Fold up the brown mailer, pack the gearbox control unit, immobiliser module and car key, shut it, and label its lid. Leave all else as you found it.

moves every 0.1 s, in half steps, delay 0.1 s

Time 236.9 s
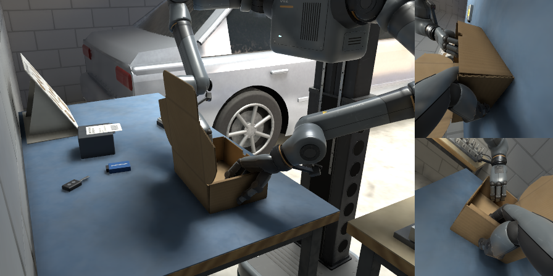C522 R496615499503600492538492408004t516544620i525563623m506565622r485569620e480506586 L522619443446578468556505417004t513463622i524444623m506441623r486438621e638542436

Rr500496499
Rr500497499
Rr500497499
Rm500498499
hold
Le494496494
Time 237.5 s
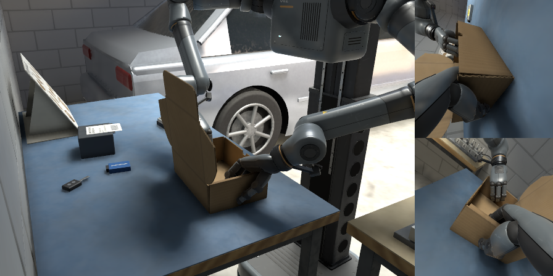C522 R496615499503600492538492408004t516543621i525563623m506565622r486566620e480506586 L522619443446578468556505417004t513463622i524444623m506441623r486438621e638542436

Le487486485
Rt506524488 Le488486487
L501518498e490494495
Le494502500
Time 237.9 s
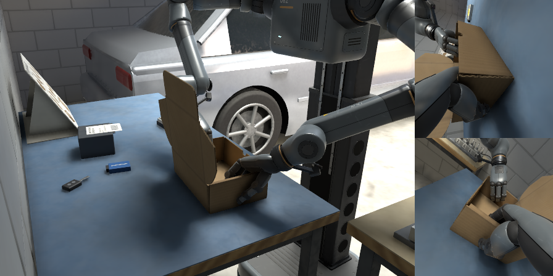C522 R496615499503600493538492408004t516543621i525563623m506565622r486565620e480506586 L522619443446578468556505417004t513463622i524444623m506441623r486438621e636537433

Rm500498499 Le497510503
R505498490
hold
hold
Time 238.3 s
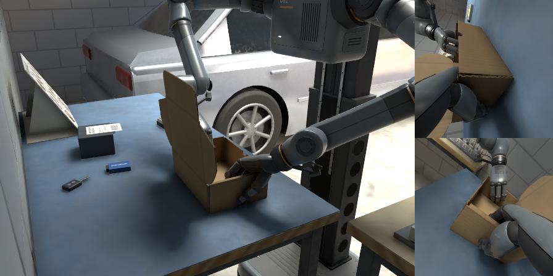C522 R496615499503600492538492408004t516543621i525563623m506565622r486565620e480505585 L522619443446578468556505417004t513463622i524444623m506441623r486438621e634535431

hold
Rt505523489m500497499
Ri499488496 Lt508469486i499514494m500508497r500505498
R505502490502500499500 L499516498t504484495i499507498m500504499r500502499
R503504491505498503500 L499512498t500501500i500499500m500499500r500499500
R502506493507498504500 L499508498
R503506495509498503500m500497498r500497499 L499504496t500501500i500498500m500498500r500498500
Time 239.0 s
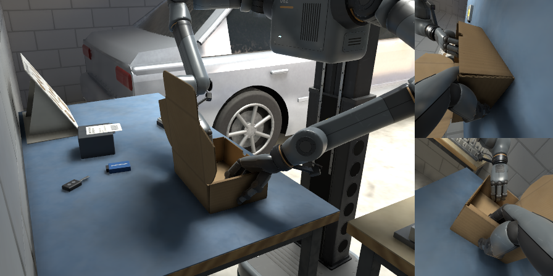C522 R496615499502600495539494408004t516543621i525563623m506565622r486565620e480505585 L522619444446578468556505417005t513464623i524444624m506441624r486438621e634535431

R503506497509498503500t506525488i499486495m500495498 L499500496t500501499i500498500m500497500r500497500
R501506498510498505500 L499496496t500502499i500496500m500496500r500496500
R500508500507498504500t505524488 L499470498t502510500i501490501m500491501r499492500e504488499
L499430498t503517500i501484501m500486500r499489500e504452486
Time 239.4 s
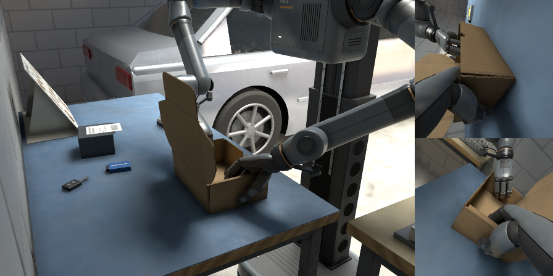C522 R496616499499600501540502408004t517544621i525563623m506565621r486565620e480504581 L521618443445577468556505417011t513467623i525441623m506438624r486435621e635535431

L499408504t503515501i501485501m500486501r499489500e505432482
L497408518502498501500m500492500e505432484
L495428537509486503500r500497500e510470497
L493460559522470504500t501501500i500498500e524528516
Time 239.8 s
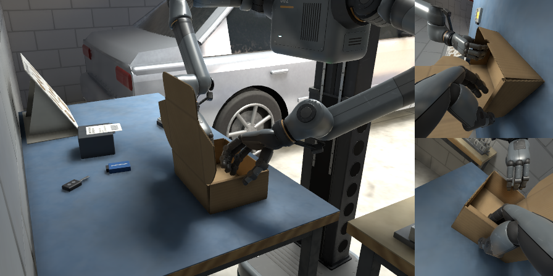C522 R496616499499600502540503409004t517544621i525563623m506565621r486565620e480503580 L521601445445577468556506418043t516483623i526425625m506423624r485423621e636522428

L491484574529462506500
L490494585531458505500
L489498587529458506500
L489500587529458506500
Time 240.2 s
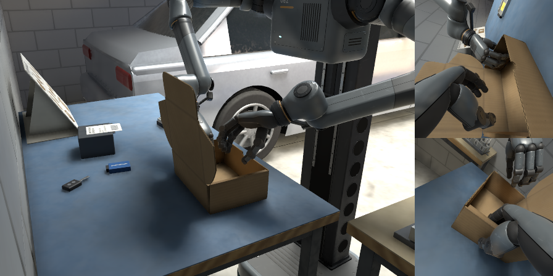C522 R496616499499600502540503409004t517544621i525563623m506565621r486565620e480503580 L520595460451581469575522437045t517484623i526423625m506422624r485422621e641534434

Rt505523489m500494498 L490500589529458506500
L490500591529458506500
L490500589529460506500
L488502590529460506500e490582626
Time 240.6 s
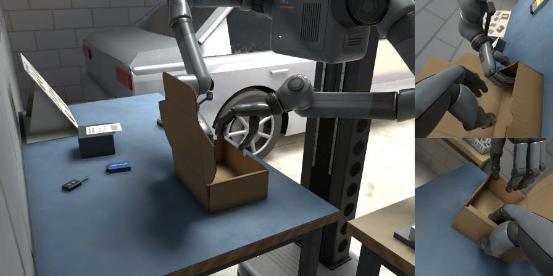C522 R496616499499600502540503409004t517544621i525563623m506564622r486565620e480503580 L519595480457586473589535470045t517484623i526423625m506422624r485422621e644559453

L489502587529458506500e485566630
L490500583529458506500
L491508567529460506500
L492522549529460506500
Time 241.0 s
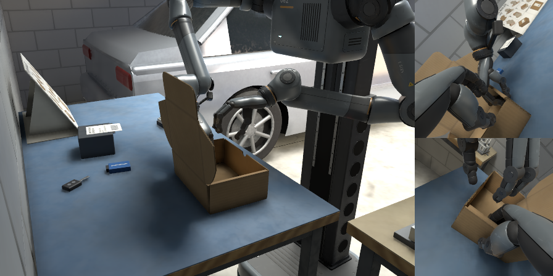C522 R496616499499600502540503409004t517544621i525563623m506564622r486565620e480503580 L518596499461590480591541508045t517484623i526423625m506422624r485422621e642574481

L496522528521470506500
L497510511509488503500
hold
hold
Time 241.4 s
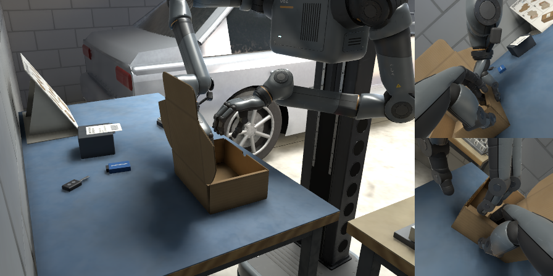C522 R496616499499600502540502409004t517544621i525563623m506565622r486565620e480503579 L517599507462591485585541533045t517484623i526423625m506422624r485422621e641576497

L499502498
Rt505522489m500493496r500497499 L495514497
L493526496500502500500
L493528498
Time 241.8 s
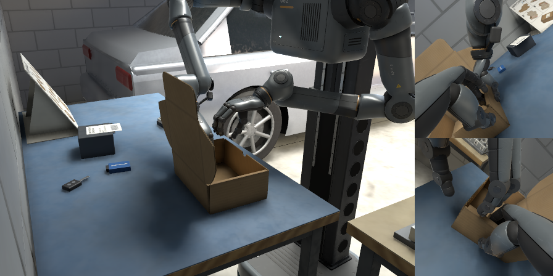C522 R496616499499600502540503409004t517544621i525563623m506564621r486565620e480503580 L516600506462591486585541533045t517484623i526423625m506422624r485422621e641576497

L498526499
R501510502505500503500 L500526500
R500510500507500502500 L500532500
R500512500509502501500 L499534498m500501502
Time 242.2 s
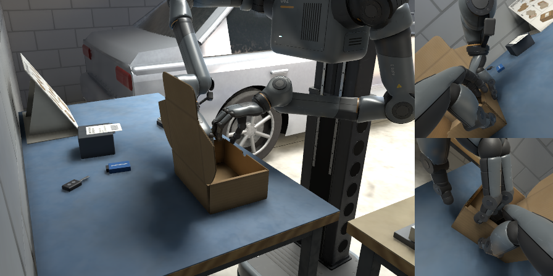C522 R496616499498600503540503409004t517544621i525563623m506564621r486565620e480503579 L516604506460591485585542532045t517484623i526423625m506422623r485422621e641576496

R499514498509502503500 L499536498m500502503
R499514498509502503500 Lm500503504
R498516499509500501500e503500482 Lm500504504
R498516499506500500500e503500482 Lm500505504
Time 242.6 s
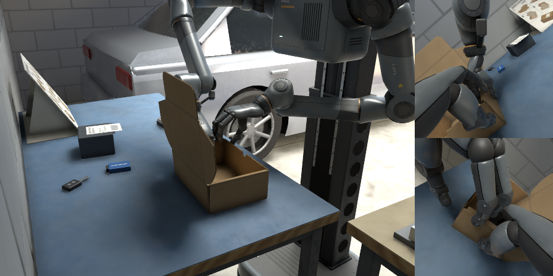C522 R496616499495600509539510408004t517543622i525563623m506564621r486565619e480503578 L516604506458589484584545532047t517484623i526423625m506419622r485422621e642576496

Ri499487496e501508496 Lm500506504
hold
R498514501 Lm500506503
Lm500506503
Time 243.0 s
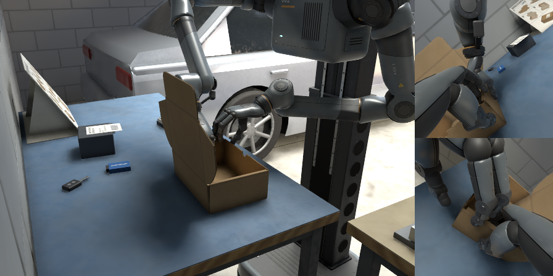C522 R496616499495599510539512409004t517543622i525563623m506564621r486565619e481502576 L516604506458589484583545531046t517484623i526423625m506420624r485422621e642576496

hold
Lm500506503
hold
Rt503514495i500492498m500496499r500498500 Lm500506502
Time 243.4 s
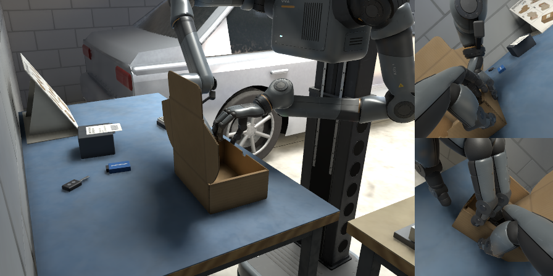C522 R496616499495599510539512409004t517543622i525563623m506564621r486565619e481502576 L516604506458589484583545531046t517484623i526423625m506421625r485422621e642576496

Rt501502499i500499500m500499500r500499500
R498512501499500498500t500501500
R498508501497500497500i500499500 L495538497
R498502499493500496500 L496540499m500506501
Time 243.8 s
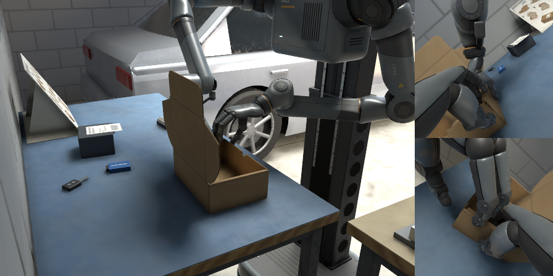C522 R497617498495599510539511409007t516541622i525564624m506564621r486565620e481503576 L516604506458589484583545531045t517484623i526423625m506422625r485422621e642576496

R498498499490500495500
R497496497490500495500
R498494494490500495500t501505498 L499538496
R498494494493500496500 Lm500506502
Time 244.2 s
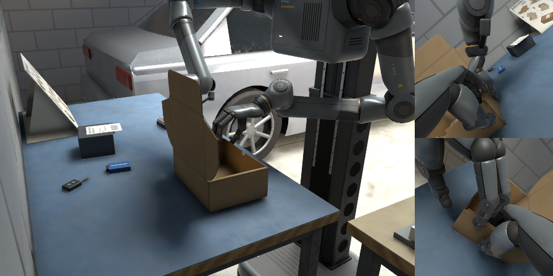C522 R497616499498600503539503408008t516539623i525563624m506564621r486564620e480504580 L516605506457589484583546531045t517484623i526423625m506422624r485422621e642576496

R498496494t502507498r500499500
R496498495499500498500t502508497i500498500m500499500r500498500 Lm500506502
R496498495499500498500t502509497i500497500m500497500r500496500
Rt502510497
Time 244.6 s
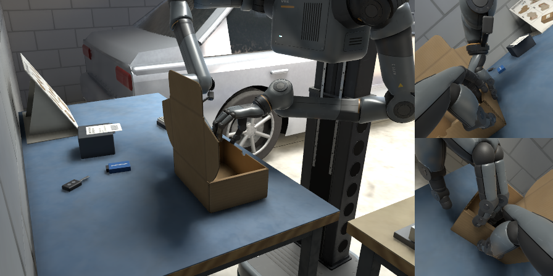C522 R497615498500600500539500408007t516539623i525562624m506563621r486563620e480504582 L516605506457589484583546531045t517484623i526423625m506422624r485422621e642576496

Rt502511496i500497499m500497499r500496499 L499530498
R498500499t502512496i500497499m500497499 L498512499505502488500
R498500501t503513495i500497499 L500492500e492504494
R499500502t503514495i500496499m500497499r500496499 L503472503m500506501
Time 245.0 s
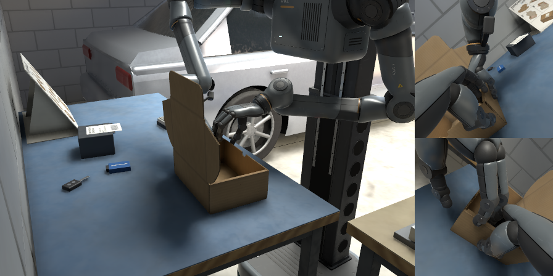C522 R497615498500600500539500408006t516539623i525561624m506562621r486562620e480504582 L516604506460590485585543531045t517484623i526423625m506423626r485422621e642576496

L509460487503508495500m500504500
Rt503515494m500496498r500496499 L517466447500524492500m500497499
Ri500495499r500496499 L521476412499538490500m500495498e522470368
Rt502515493i499494498m500496498r500496499 L521478397499544490500
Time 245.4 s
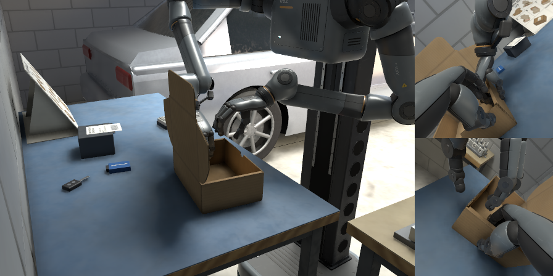C522 R497615499500600500539500408005t517540623i525562624m506562621r486560620e480504583 L518598501463592488589539524043t517484623i526423625m506427626r485422621e643575490

Rt502516494 L518478396498546488500m500497499
Rt502516493i499493497m500495498 L518482400498546488500
Rt502517493i499492498r500497498 L516486409498546488500
Rt502518493i499492498 L513492421498546488500
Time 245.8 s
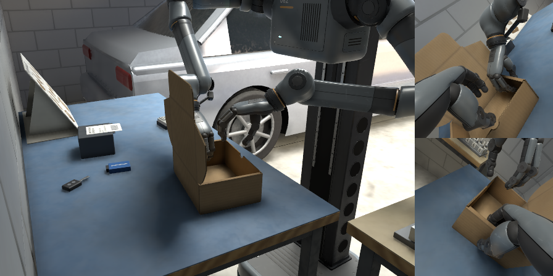C522 R497615498500600500539500408005t517540622i525562624m506561621r486560620e480504583 L522593477469595499594531487045t517484623i526423625m506422624r485422621e645558453

Rt502518492 L510496430499542490500
Rt502519492i499491497m500495498 L509500441499532490500
L509502453500526492500
R500500500t502520491i499490496m500494498 L509504460500524492500
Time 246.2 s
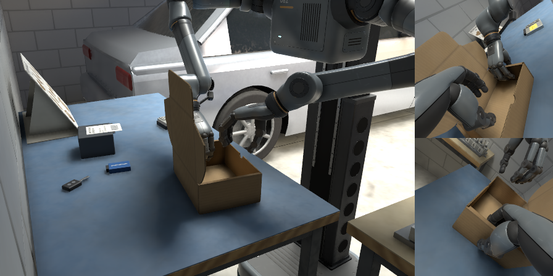C522 R497615498500600500539500408004t517541622i525562624m506561621r486560619e480504583 L523591463476597506588524460045t517484623i526423625m506422624r485422621e639526430

Rr500497499 L508502458500522492500
Rt502521491i499489496 L506502458500522492500
Rm500494498 L504500465500524494500
Rt503522490i499488496 L505498467500524494500
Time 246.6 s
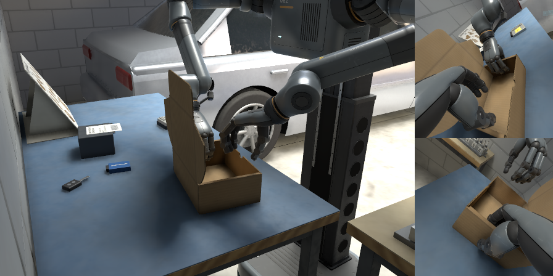C522 R497615498500600500539500408004t517541622i525562624m506561621r486560619e480504582 L525592454482598508581519445045t517484623i526423625m506422624r485422621e631509425

L506498458500530492500
Rt503523490 L508500443499540490500
Rt503523489i499487495m500493497 L506500452500534494500
Rt503524489r500497500 L502500479
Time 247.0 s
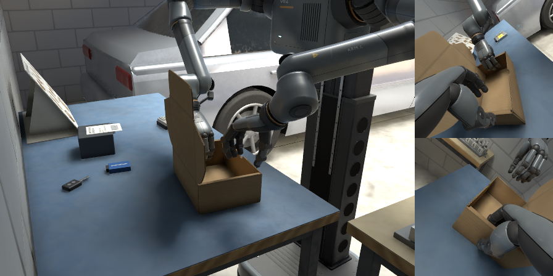C522 R497615498500600500539500408004t517541622i525562624m506561621r486560619e480505583 L526591444490599511567515427045t517484623i526423625m506422624r485422621e626512424

Ri499486495 L501500498499504498500
Rt503524488
Rt503525488i499485495
Rr500497499
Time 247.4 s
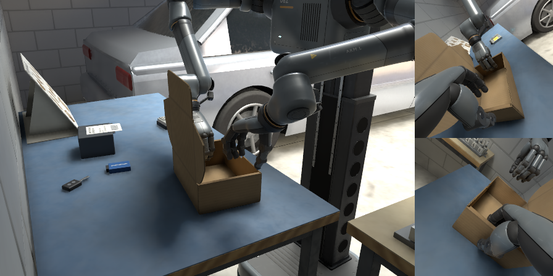C522 R497615498500600500539500408004t517541622i525562624m506561621r486560620e480505583 L526591443491599511564514424045t517484623i526423625m506422624r485422621e625513423

Rt503526488
Rt504526487i499484494
Rt504527486 L501500502
Rm500492496r500498498
Rt504528486i499483494
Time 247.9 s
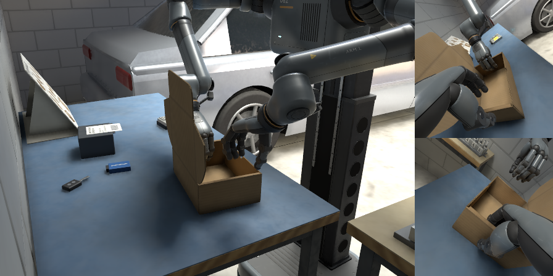C522 R497615498500600500539500408004t516541622i525561624m506561621r486560620e480505583 L526591443491599511564514424045t517484623i526423625m506422624r485422621e625513423

Ri499483493
Rt500502500i500499500m500499500r500500501
Rt499492502i501511501m500505501r500501501
Rt499467504i503536499m500521503r499512502
Rt498445496i506556489m500545499r497533501
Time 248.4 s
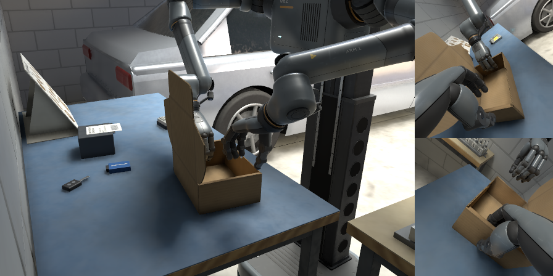C522 R497615498500600500539500408013t516536624i525568625m506564622r486561620e480504583 L526592443491599511564514424045t517484623i526423625m506422624r485422621e625513423

Rt501436484i505550485m500558489r495557490
Rt502453481m500548484r495554484
Ri502516489r497535485
Ri501508494
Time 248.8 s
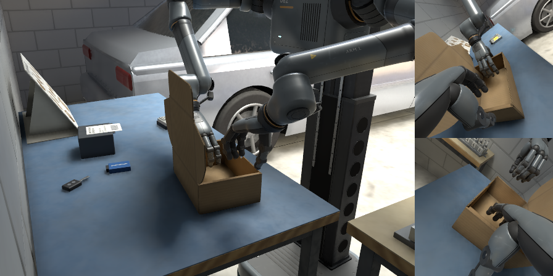C522 R497615498500600500539500408096t517477616i531624611m506625612r481621610e480505583 L526592443491599511564514424045t517484623i526423625m506422624r485422621e625513423

Rr499506496
Rt500497496m500501499
Rt500499498
hold
Ri500499501m500499501r500499501 Lt500501500i500499500m500499500r500499500
R501472502t500505503i499495504m500495504r501495505 L502494479499492498500t500503500i500496500m500497500r500497500
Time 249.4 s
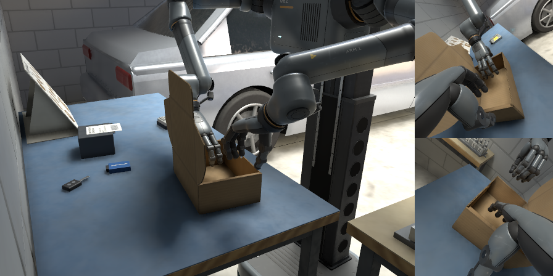C522 R497615498500600500539500408096t517463606i532630607m506631608r480630604e480505583 L526592443491599511564514424045t517484623i526423625m506422624r485422621e625513423

R499428502i499495505 L506486446498480499500
R493412519500508500500t500505504i499495504m500495504r501494505 L512482423497472497500
R488422543500518500500t500502503i500499500m500501500 L515482418497470497500r500499500
R480452571500530500500t500507505i500495502m500498501 L513480421497470497500
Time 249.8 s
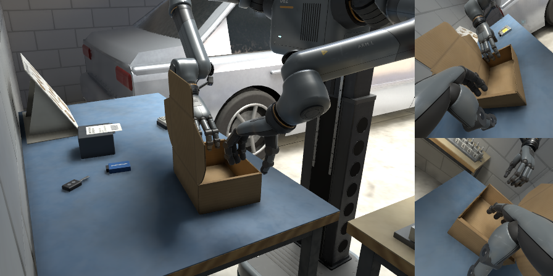C522 R496601501500600500535500406096t517469610i531624611m506626612r480624610e480494586 L528589430492599508575512435051t517487623i527419625m506419624r484420621e627511424

R469484589498538501500t500500501i500498502m500498502 L510478422497470497500e511474501
R463506599498542501500t500504502i500499501m500498501 L506484444497478497500
R464514601500544500500t499513507i500495503m500496502 L503494474
R466514600500544500500t500502501i500499500m500499500
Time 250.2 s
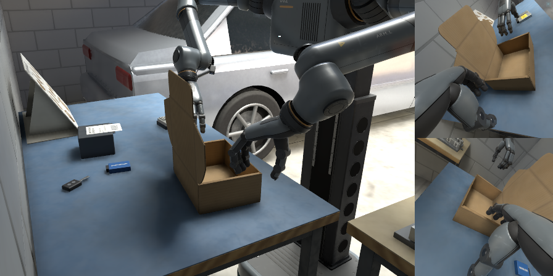C522 R490598521499600499508499400096t517472613i531622613m506624613r480623611e486501617 L529585416492600505586509450051t517487623i527419625m506419624r484419621e630506424

R468514600500542500500t500506503i500495502m500497501
R468514600500542500500t500493497i500502499m500501500
R466514600498542501500t500502501i500498501m500499500
R466514600498544499500t500508504i500496502m500497501
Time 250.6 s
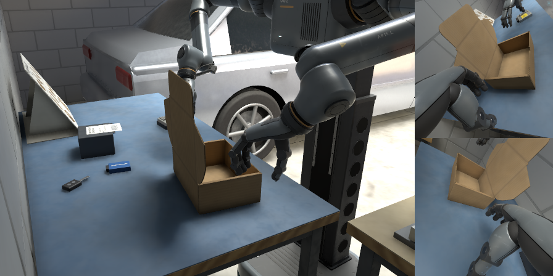C522 R483601544499600499475499403096t517476616i531619614m506622614r480623611e500503638 L530585416492600505586509450051t517487623i527419625m506419624r484419621e630506424

R466516600499544498500t500494497i500503499m500501500
R467516598500542500500
R469516597500540500500t500490495
R471516597499540498500m500501500
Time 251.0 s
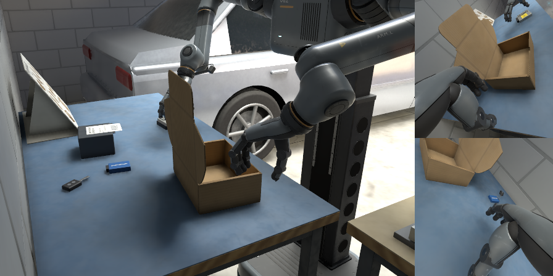C522 R476604566498600499446498416096t517472614i531621613m506623614r480623611e512498648 L530585416492600505586509450051t517487623i527419625m506419624r484419621e630506424

R471516597499540498500
R470516599499540498500
R468514600499542498500
R475510581498536499500
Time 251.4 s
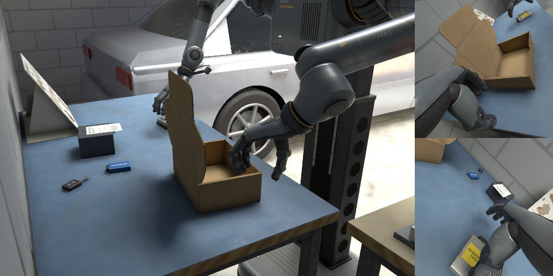C522 R470607587498600499423498436096t517470613i531622613m506623614r480623611e516490649 L530585416492600505586509450051t517487623i527419625m506419624r484419621e630506424

R488506541
R497502509500504500500 L500498500
R500500500
hold
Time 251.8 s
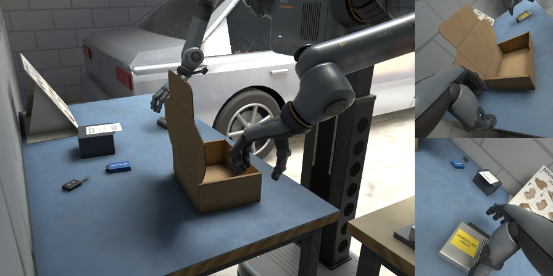C522 R467608595498600498416497446096t517470613i531622613m506623614r480623611e517487648 L529585416492600505586509450051t517487623i527419625m506419624r484419621e630506424

R500512500
R497538503500498500500
R495554504500496500500e496558514
R497552503
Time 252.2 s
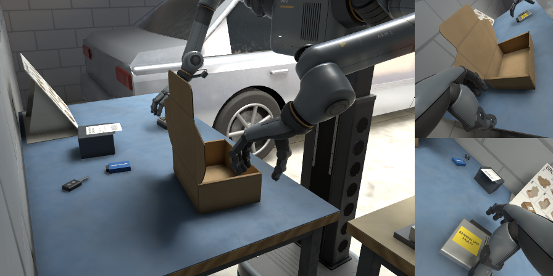C522 R467613596498600499417498445096t517470613i531622613m506623614r480623611e517492650 L530585416492600505586509450051t517487623i527419625m506419624r484419621e630506424

R498542499
R502532499
R502520499
hold
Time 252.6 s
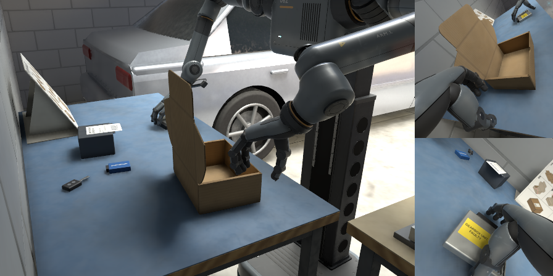C522 R467622596498600499417498444096t517470613i531622613m506623614r480623611e516502651 L529585416492600505586509450051t517487623i527419625m506419624r484419621e630506424

R501502502
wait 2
R500500500t500505503i499495504m500495504r501494504
hold
Ri499494504m500495504r501495504
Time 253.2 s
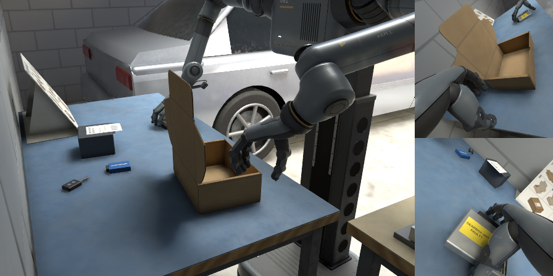C522 R467623596498600499417498444096t517471614i531621614m506622615r480622612e516503651 L529585416492600505586509450051t517487623i527419625m506419624r484419621e630506424

Rt500502501i499494504m500494504r500495503 L500500500
Ri499494503m500494503r501495503
Rt500501500i500497502m500494503r501495503
Rt500495498i500500499m500495503r500496503
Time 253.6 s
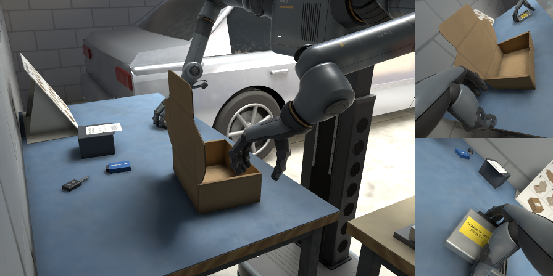C522 R467623596498600499417498444096t517475617i530615619m506615620r481614617e516503651 L529585416492600505586509450051t517487623i527419625m506419624r484419621e630506424

Ri500501499m500496503r500496503
Rt500495497m500495502r501495502
Rt499499499i500499501m500499500r500497501
Rt500519506i499486507m500490502r500496501
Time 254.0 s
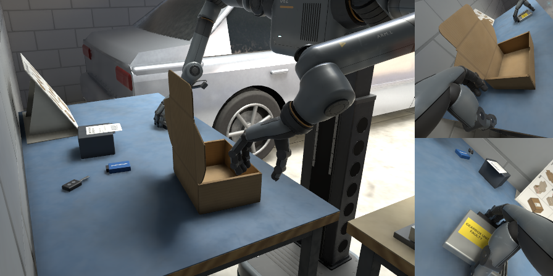C522 R467623596498600499417497444096t517475617i530614618m506610623r482610620e516503651 L529585416492600505586509450051t517487623i527419625m506419624r484419621e630506424

Rt500533509i498479508m500486502r500496501
Rt501540506i498475507m500483502r500495501
Rt501532503r500494502
Ri499479505m500487501r500494501
